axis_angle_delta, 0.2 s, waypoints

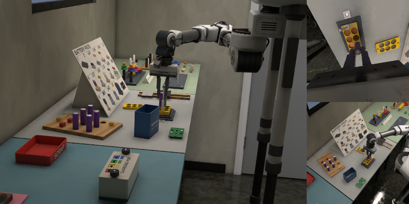R 564 -61 92, 2 1 -100, 100 0 2, 20. Base. Camera 381 1662 548, 12 -95 -28, -99 -14 4

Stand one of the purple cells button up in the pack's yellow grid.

position: 0.0 0.0 0.0; rotation: -0.57 0.82 0.00 0.6; gripper: 2.7
base: 0.0 0.0 0.0
